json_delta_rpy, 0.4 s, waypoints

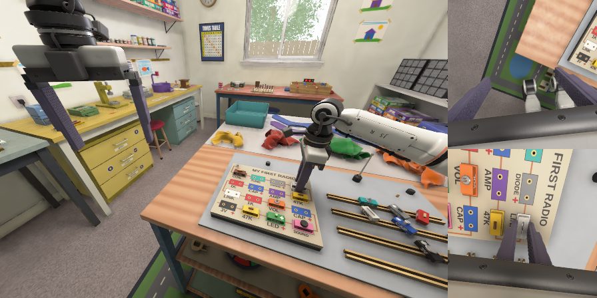R 467 -362 49, 0 0 -100, 85 -53 0, 19. L 487 147 277, 0 0 -100, 0 -100 0, 128. Base. Camera 158 -20 430, 83 -19 -53, -22 -97 0

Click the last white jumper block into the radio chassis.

{"right": {"position": {"x": 0.0, "y": 0.0, "z": 6.0}, "rotation": {"roll": -0.2, "pitch": 0.1, "yaw": 0.4}, "grip": 0.23}, "left": {"position": {"x": -1.1, "y": 0.3, "z": -0.3}}, "base": {"forward": -0.4, "left": 0.0, "turn_left": 0.0}}
